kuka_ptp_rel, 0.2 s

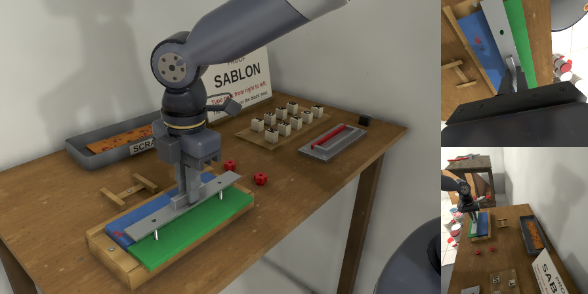R joints -32 36 84 0 60 -60, 455 252 95, 0 0 -100, -100 -5 0, 11. Torso joints 488. Base. Camera 44 571 455, 64 -61 -47, -69 -72 -1

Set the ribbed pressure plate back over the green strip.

PTP_REL {A1 -0.21, A2 0.19, A3 0.76, A4 0.00, A5 -0.95, A6 0.21}
GRIP(6.2)
